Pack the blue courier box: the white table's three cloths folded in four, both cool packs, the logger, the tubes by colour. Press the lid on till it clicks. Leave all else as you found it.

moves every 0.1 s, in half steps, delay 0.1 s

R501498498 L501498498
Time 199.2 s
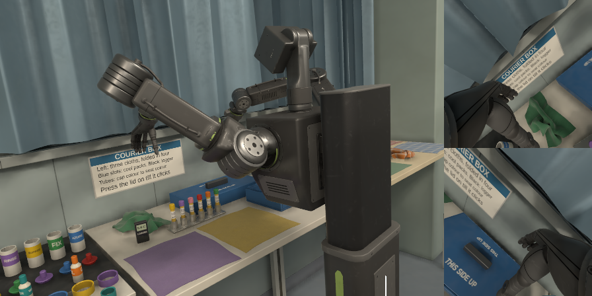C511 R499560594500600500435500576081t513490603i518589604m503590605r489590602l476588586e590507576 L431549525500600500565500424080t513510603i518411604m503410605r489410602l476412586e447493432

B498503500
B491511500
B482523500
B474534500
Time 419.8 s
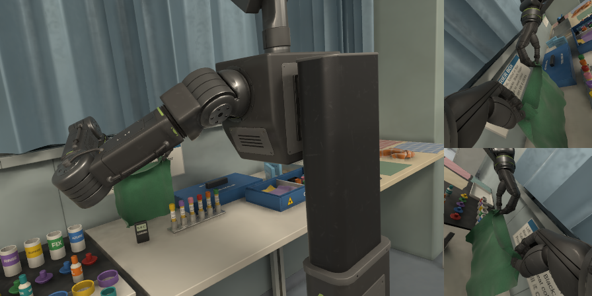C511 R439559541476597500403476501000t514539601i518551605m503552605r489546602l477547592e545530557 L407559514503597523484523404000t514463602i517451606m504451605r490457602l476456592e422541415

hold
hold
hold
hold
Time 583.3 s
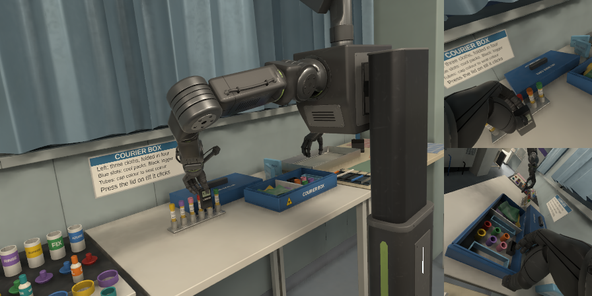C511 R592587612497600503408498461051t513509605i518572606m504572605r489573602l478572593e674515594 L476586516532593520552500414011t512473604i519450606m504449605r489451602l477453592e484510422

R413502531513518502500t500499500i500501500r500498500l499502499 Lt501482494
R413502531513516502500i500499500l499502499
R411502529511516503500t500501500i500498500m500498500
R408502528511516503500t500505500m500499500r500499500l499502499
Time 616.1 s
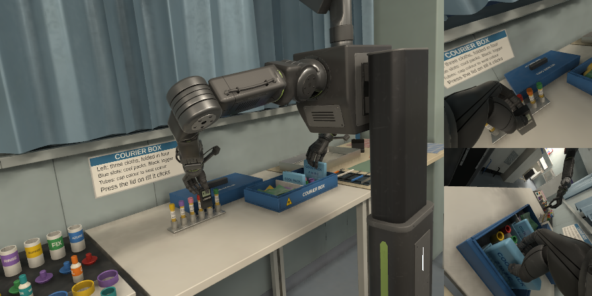C511 R595597598484597519428501431014t513528604i518555605m504554604r489553602l476553592e677514592 L476586516532593520552500414011t513473604i518450605m504449605r489450602l477453592e484510422

R498508501496500495500
R498510501494500495500 Li499511496r501504498
R498512501
R500512500
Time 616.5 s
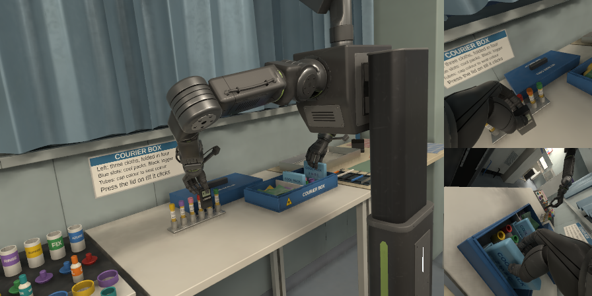C511 R595598599486598517428501431014t513528604i518555605m504554604r489553602l476553592e676516592 L476586516532593520552500414011t513473604i518449605m504449605r490451602l477453592e484510422

R500514500499500498500 Lr500502499
R500514500
R499514498
R499512498
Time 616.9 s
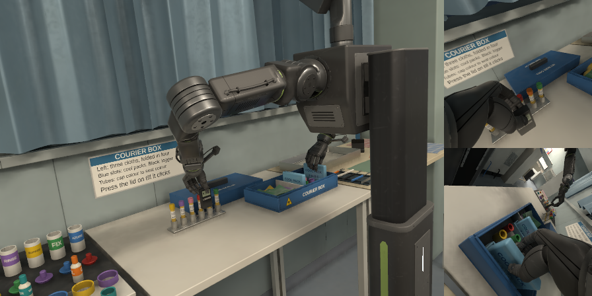C511 R594601599487598516428502431014t513528604i518555605m504554604r489553602l476553592e675518593 L476586516532593520552500414011t513473604i518449605m504449605r490450602l477453592e484510422

R501510498
R502506499
R502498499
hold
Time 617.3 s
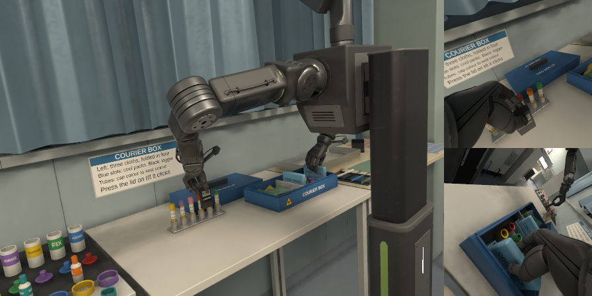C511 R594602599487598516428502431014t513528604i518555605m504554604r489553602l476553592e675518593 L476586516532593520552500414011t513473604i518449605m504449605r490450602l477453592e483510422

hold
hold
hold
R501498498
Rt500524489i499485494m500495498r501496499
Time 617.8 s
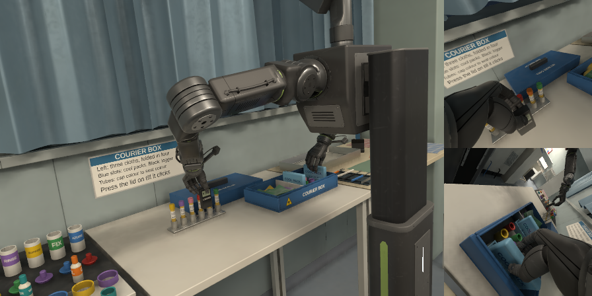C511 R594602599487598516428502431015t513527604i518555605m504555604r489553602l476553592e675518593 L476586516532593520552500414011t513473604i518449605m504449605r490450602l477453592e484510422

Rt499522491i499487495
Rt499513495i499492497m500497499r500498499
Rt500502500i500498500m500499500r500499500
Rt500499500i501501500m500501500r500501500l500501500
Rt500499500i501502500m500502500r500502500l500502500
R502500499t500499500m500502500r500502500l500503500
Ri500501500
Rt500497500i500503500m500503500r500503500l500504500
Rm500501500l500503500
Rt500496500i500501500r500503500l500504500 Lt502483494
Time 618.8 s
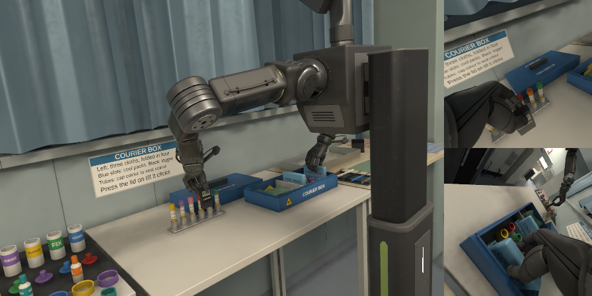C511 R594602599487598516428502431022t513524604i519559605m504558604r489557602l477558592e675518593 L476586516532593520552500414011t513473604i518449605m504449605r490450602l477453592e484510422

Rt500496500
Rt500493500i499502500m500502500r500504500l500504500
Rt500492500i499502500m500503500
Rt500492501m500503501
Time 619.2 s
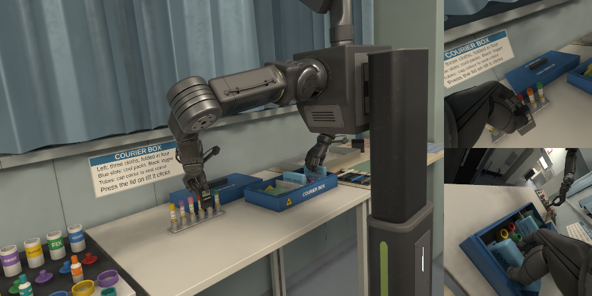C511 R594602599487598516428502431027t513520604i518561605m504559604r489561602l477562592e675518593 L476586516532593520552500414011t513473604i518449605m504450605r490450602l477453592e484510422

Rt500495501
Rt500500501
Rt500503500
hold
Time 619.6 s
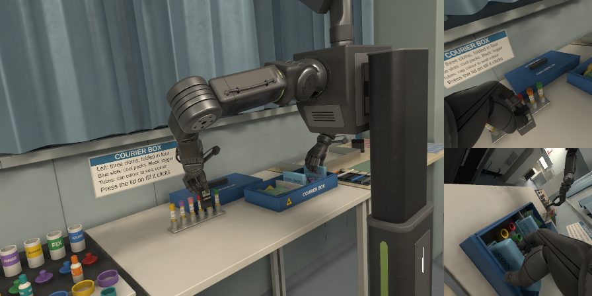C511 R594602599487598516428502431034t513515605i518562605m504562605r489562602l477563592e675518593 L476586516532593520552500414011t513473604i518449605m504450605r490450602l477453592e483510422

hold
R502496499 L502496499
R502484499e498488501 L502484499e500486500
R500466500e498470501 L501466498e500468500
R499450498e498454501 L501450498e500452500
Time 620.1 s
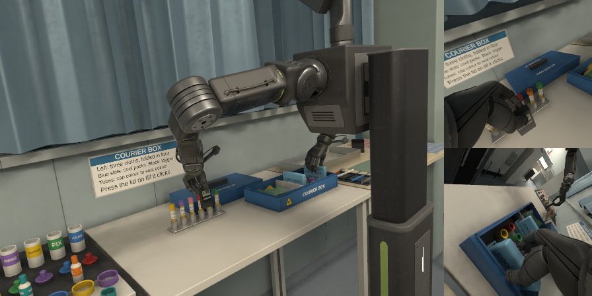C511 R594600599487598516428502431032t513517605i518562605m504562605r489562602l477563592e675517593 L476585516532593520552500414011t513473604i518449605m504450605r490450602l477453592e484508422

R501444498e498446501 L501442498e500444500
R501446498e498446501 L502444499e501446502
R501460498e498460501 L502458499
hold
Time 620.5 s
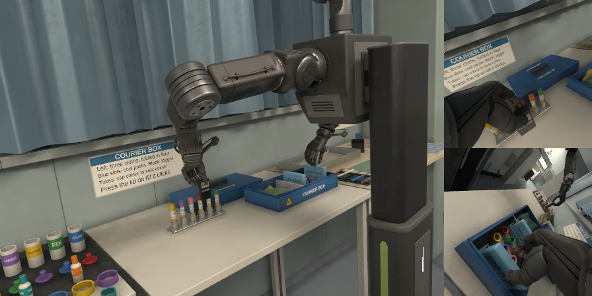C511 R594592599487598516428502431032t513517605i518562605m504562605r489562602l477563592e675508593 L476576516532593520552500414011t513473604i518449605m504450605r490450602l477453592e484499422

hold
hold
hold
R502498499
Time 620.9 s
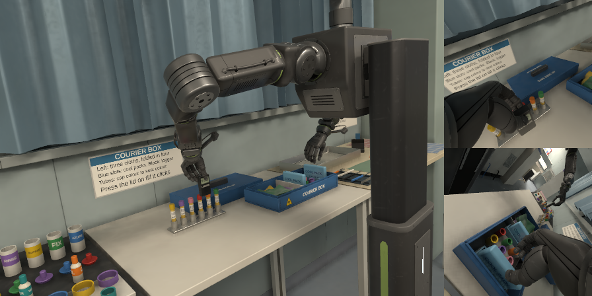C511 R594591599487598516428502431032t513517605i518562605m504562605r489562602l477563592e675507593 L476575516532593520552500414011t513473604i518449605m504450605r490450602l477453592e484498422

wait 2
R504496501498502501500 L511498507
R507494502 L522500518
R512488505498506499500 L542500535
R516484505498510499500 L559500549500498500500
